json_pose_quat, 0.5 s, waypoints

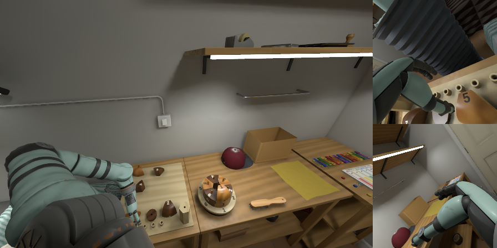R 319 -273 1076, 49 87 -2, 87 -49 6, 81, tips 13 -10 103, 18 89 104, 3 90 105. L 89 451 901, 0 -1 -100, 15 99 -1, 65, tips 13 -1 104, 18 -78 106, 3 -78 105. Base. Head 46 28. Camera 62 66 1539, 60 64 -48, 72 -69 -1
{"right": {"position": [0.319, -0.273, 1.076], "rotation": [0.334, -0.605, -0.380, -0.615], "gripper": 0.081, "thumb": [0.013, -0.010, 0.103], "index": [0.018, 0.089, 0.104], "middle": [0.003, 0.090, 0.105]}, "left": {"position": [0.089, 0.451, 0.901], "rotation": [0.000, 0.075, 0.997, -0.007], "gripper": 0.065, "thumb": [0.013, -0.001, 0.104], "index": [0.018, -0.078, 0.106], "middle": [0.003, -0.078, 0.105]}, "base": [0.000, 0.000, 0.000], "head": [0.809, 0.489]}

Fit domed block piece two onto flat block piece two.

{"right": {"position": [0.318, -0.273, 1.076]}, "left": {"position": [0.088, 0.451, 0.901], "thumb": [0.013, 0.000, 0.104], "middle": [0.003, -0.078, 0.106]}, "base": [-0.016, 0.009, -0.273], "head": [0.808, 0.488]}
